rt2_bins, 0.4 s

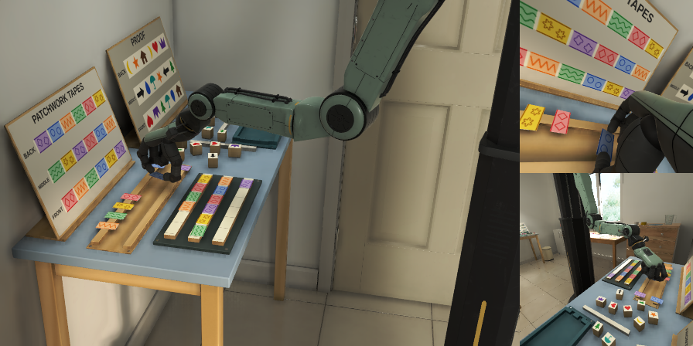R 691 -10 835, 6 5 -100, 97 -22 5, 22, tips 22 27 128, 23 84 130, 8 52 85, -13 50 74. Base. Camera -183 1212 1565, 40 -81 -43, -89 -45 3

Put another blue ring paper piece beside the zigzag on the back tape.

0 94 156 130 138 125 62 210 128 128 128 128 128 128 128 128 128 128 128 128 128 128 128
